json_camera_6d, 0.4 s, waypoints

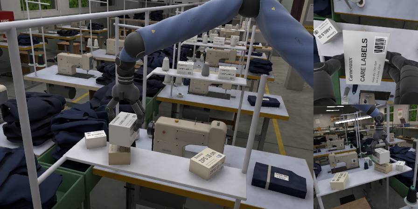R -129 77 1114, -5 92 38, 96 14 -22, 83, tips 0 -56 177, 15 50 178, -15 50 178. Camera 670, 5 -92 -38
{"arm": {"position": [-0.129, 0.077, 1.114], "rotation": [0.259, -0.357, 0.897, 0.965, 0.143, -0.221], "gripper": 0.083, "thumb": [0.000, -0.056, 0.177], "index": [0.015, 0.050, 0.178], "middle": [-0.015, 0.050, 0.178]}}

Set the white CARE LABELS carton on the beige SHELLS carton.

{"arm": {"position": [-0.151, 0.081, 1.122], "rotation": [-0.021, -0.385, 0.923, 0.998, 0.045, 0.042], "gripper": 0.069, "thumb": [0.000, -0.035, 0.175], "index": [0.015, 0.032, 0.176], "middle": [-0.015, 0.032, 0.176]}}
